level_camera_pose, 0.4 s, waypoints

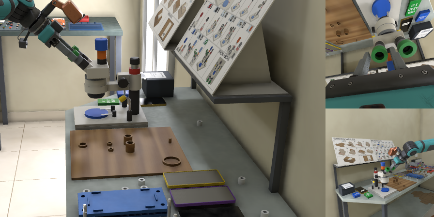R -274 397 1514, 71 69 13, -19 0 98, 49. Camera 637, 1 35 94, 100 -4 0
R432599628571569513481500598049

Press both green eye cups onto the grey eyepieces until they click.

R428596629571569514481500598060
